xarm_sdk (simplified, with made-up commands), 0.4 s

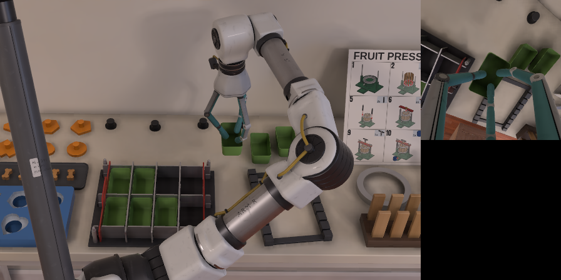R 489 -484 964, -1 -7 -100, -31 -95 7, 24, tips 0 -17 199, 17 9 199, -16 9 198. Base. Camera -563 -7 1980, 69 -27 -67, -34 -94 3
arm.set_servo_cartesian([489.3, -483.8, 963.8, 176.0, -0.8, -18.2])
arm.set_gripper_position(117)
arm.move_thumb(0.0, -17.3, 198.6)
arm.move_index(17.5, 9.1, 199.1)
arm.move_middle(-16.0, 8.8, 198.2)
base.move(0.0, 0.0, 0.0)

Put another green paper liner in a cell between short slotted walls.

arm.set_servo_cartesian([469.8, -363.0, 959.4, 176.2, -0.5, -19.0])
arm.set_gripper_position(165)
arm.move_thumb(0.0, -22.7, 199.8)
arm.move_index(19.7, 13.5, 199.9)
arm.move_middle(-18.9, 13.4, 199.3)
